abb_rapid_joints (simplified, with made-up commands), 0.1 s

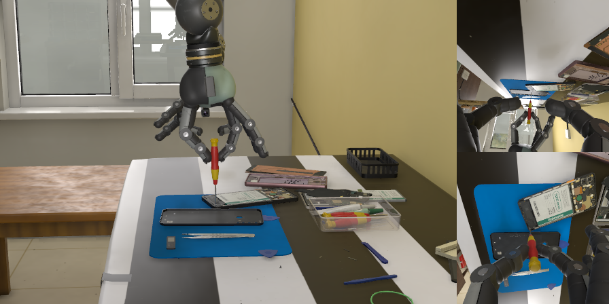R joints 102 -9 -127 114 -54 -8 -155, 347 32 800, 10 -3 -99, 99 7 10, 5, tips 0 -13 144, 23 78 145, 0 11 146, -23 78 145. L joints 78 80 -122 112 -29 24 -63, 347 263 785, 0 -71 -70, 100 0 0, 29, tips 0 25 129, 23 -102 129, 0 -22 131, -23 -103 129. Torso joints 726. Base. Camera 307 -1061 1051, 6 97 -22, 100 -6 0
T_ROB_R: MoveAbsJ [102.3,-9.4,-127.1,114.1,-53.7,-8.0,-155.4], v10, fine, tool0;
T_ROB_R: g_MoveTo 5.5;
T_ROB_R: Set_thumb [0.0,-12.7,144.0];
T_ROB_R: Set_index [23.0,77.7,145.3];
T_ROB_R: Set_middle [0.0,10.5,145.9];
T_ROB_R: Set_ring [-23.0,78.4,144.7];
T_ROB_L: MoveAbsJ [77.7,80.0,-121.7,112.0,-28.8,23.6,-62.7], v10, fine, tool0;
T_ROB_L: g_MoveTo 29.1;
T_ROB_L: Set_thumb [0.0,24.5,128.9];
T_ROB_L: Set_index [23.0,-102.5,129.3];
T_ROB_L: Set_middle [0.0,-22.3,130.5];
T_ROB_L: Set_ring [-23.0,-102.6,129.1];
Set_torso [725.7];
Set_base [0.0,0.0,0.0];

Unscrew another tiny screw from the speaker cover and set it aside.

T_ROB_R: MoveAbsJ [101.4,-8.6,-125.4,113.4,-55.9,-7.0,-145.7], v80, fine, tool0;
T_ROB_R: g_MoveTo 0.0;
T_ROB_R: Set_thumb [0.0,5.3,135.4];
T_ROB_R: Set_index [23.0,77.7,144.5];
T_ROB_R: Set_middle [0.0,-18.7,129.6];
T_ROB_R: Set_ring [-23.0,78.1,144.8];
T_ROB_L: MoveAbsJ [77.7,80.0,-121.6,112.0,-28.9,23.6,-62.8], v10, fine, tool0;
T_ROB_L: g_MoveTo 29.2;
T_ROB_L: Set_thumb [0.0,25.2,128.9];
T_ROB_L: Set_index [23.0,-102.1,129.5];
T_ROB_L: Set_middle [0.0,-22.2,130.5];
T_ROB_L: Set_ring [-23.0,-102.0,129.6];
